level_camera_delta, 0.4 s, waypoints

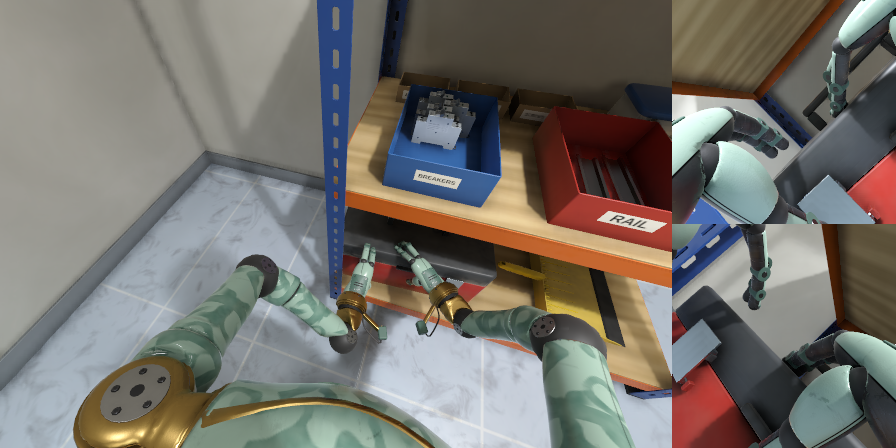R 176 615 331, -28 73 62, -30 -68 66, 81, tips 13 -10 103, 19 87 105, 4 89 106. L 79 597 320, 20 67 72, -18 74 -65, 69, tips 13 1 105, 18 -80 106, 4 -82 105. Camera 866, 0 80 60, 100 0 0

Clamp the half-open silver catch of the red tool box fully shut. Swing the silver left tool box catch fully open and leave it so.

R501513497494500498490t500500500i498483504m499480501 L502530504497500501491t500496500i500505500m500505500
